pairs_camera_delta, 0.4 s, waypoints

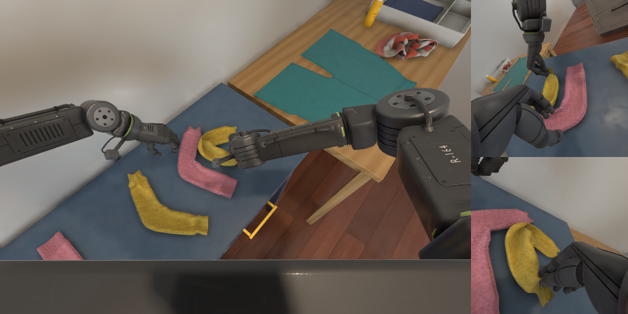R -1 -9 694, 0 49 87, -19 -86 48, 0, tips 14 34 106, 20 43 106, 4 41 107, -11 38 102, -23 40 92. L -203 -14 644, 0 49 87, -97 21 -12, 28, tips 13 -19 105, 17 -60 105, 3 -60 105, -10 -60 102, -23 -61 92. Base. Head 0 60. Camera 776, 0 -50 -87

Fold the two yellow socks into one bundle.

R: position x=+70 y=+25 z=-20 rotation rx=-0.5 ry=+11.1 rz=+18.8 grip=+1 thumb thumb_x=+1 thumb_y=+25 thumb_z=-10 index index_x=-3 index_y=-13 index_z=-5 middle middle_x=+0 middle_y=-8 middle_z=-4 ring ring_x=+0 ring_y=+0 ring_z=+0 little little_x=+0 little_y=+1 little_z=+0 | L: position x=+0 y=+0 z=+0 grip=+1 thumb thumb_x=+0 thumb_y=+0 thumb_z=+0 index index_x=+1 index_y=-1 index_z=+0 middle middle_x=+0 middle_y=-1 middle_z=+0 ring ring_x=+0 ring_y=+0 ring_z=+0 little little_x=+0 little_y=+0 little_z=+0 | base forward=+0 left=+0 turn_left=+0.0
